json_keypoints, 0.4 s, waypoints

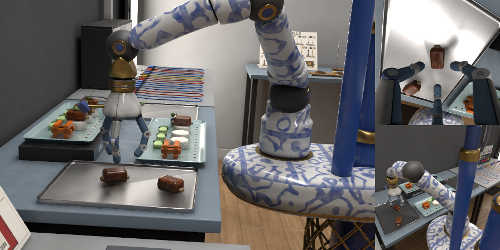R 481 214 75, 0 1 -100, -13 -99 -1, 59, tips 0 -38 147, 33 19 146, -32 19 146. Base. Camera 305 1345 450, 2 -97 -26, -100 -3 5
{"arm": {"points": [481.8, 212.4, 195.1, 486.6, 253.2, 75.6, 476.2, 174.5, 74.7], "thumb": [0.0, -38.0, 146.6], "index": [32.7, 18.8, 146.4], "middle": [-32.4, 18.7, 146.5]}, "base": [0.0, 0.0, 0.000]}

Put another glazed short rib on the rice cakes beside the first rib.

{"arm": {"points": [482.0, 212.7, 152.8, 486.9, 253.5, 33.3, 476.5, 174.8, 32.3], "thumb": [0.0, -38.9, 146.5], "index": [33.4, 19.4, 146.3], "middle": [-32.6, 19.0, 146.5]}, "base": [0.0, 0.3, 0.000]}
